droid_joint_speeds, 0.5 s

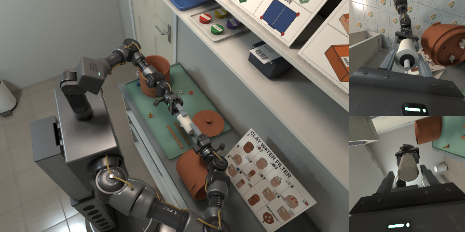R joints 77 49 -102 109 7 37 -18, 468 -71 318, -12 99 1, -1 1 -100, 70. L joints 71 45 -98 121 9 8 157, 459 8 315, 12 -99 0, 0 0 -100, 54. Torso joints 850. Base. Camera 145 -629 1317, 22 54 -81, 93 -37 1

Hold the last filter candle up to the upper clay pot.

[-0.02, 0.00, 0.01, 0.00, 0.02, 0.01, 0.00, 0.63, 0.00, 0.00, 0.00, 0.00, 0.00, 0.00, 0.00, 0.60, 0.000, 0.000, 0.000, 0.000]
